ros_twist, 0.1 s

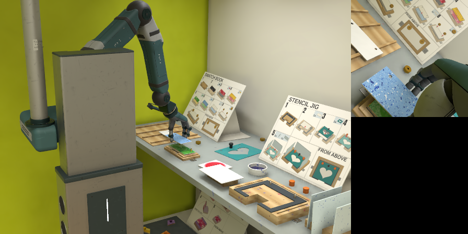R 196 -476 64, 6 0 -100, 17 -98 1, 55, tips 15 11 125, 21 82 125, 4 80 125. Base. Camera -1410 456 683, 84 -48 -27, -50 -87 0

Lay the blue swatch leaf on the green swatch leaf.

twist: {linear: {x: 0.000, y: 0.000, z: 0.000}, angular: {x: 0.00, y: 0.00, z: 0.00}}
gripper: {position: 0.041}
thumb: {thumb_x: 0.000, thumb_y: 0.000, thumb_z: 0.000}
index: {index_x: 0.000, index_y: 0.000, index_z: 0.000}
middle: {middle_x: 0.000, middle_y: 0.000, middle_z: 0.000}
cmd_vel: {linear: {x: -0.072, y: 0.000}, angular: {z: -0.01}}
